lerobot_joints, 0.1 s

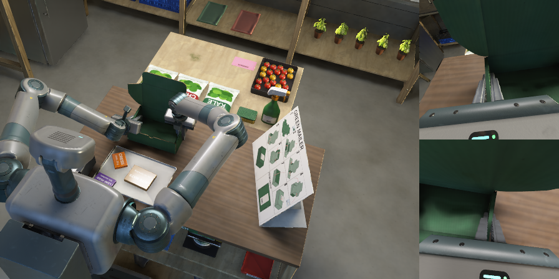R joints 97 19 -118 83 92 -60 63, 707 -95 33, 15 1 -99, 2 -100 -1, 9. L joints 83 29 -116 107 14 -71 109, 737 130 33, 82 1 -57, 1 -100 -1, 9. Torso joints 720. Base. Camera -430 -503 1529, 61 15 -78, 32 -95 7
{"right_j1.pos": 96.6, "right_j2.pos": 18.7, "right_j3.pos": -118.4, "right_j4.pos": 82.8, "right_j5.pos": 91.8, "right_j6.pos": -60.4, "right_j7.pos": 63.0, "right_grip.pos": 7, "left_j1.pos": 83.5, "left_j2.pos": 28.7, "left_j3.pos": -116.3, "left_j4.pos": 107.1, "left_j5.pos": 14.4, "left_j6.pos": -71.4, "left_j7.pos": 108.6, "left_grip.pos": 7, "t1.pos": 720.3, "forward.pos": 0.0, "left.pos": 0.0, "turn_left.pos": 0.0}

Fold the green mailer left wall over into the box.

{"right_j1.pos": 96.0, "right_j2.pos": 18.6, "right_j3.pos": -118.8, "right_j4.pos": 82.7, "right_j5.pos": 91.5, "right_j6.pos": -60.1, "right_j7.pos": 62.0, "right_grip.pos": 0, "left_j1.pos": 82.7, "left_j2.pos": 28.1, "left_j3.pos": -116.3, "left_j4.pos": 105.7, "left_j5.pos": 14.3, "left_j6.pos": -71.3, "left_j7.pos": 108.6, "left_grip.pos": 3, "t1.pos": 719.8, "forward.pos": -0.1, "left.pos": -0.1, "turn_left.pos": 0.0}
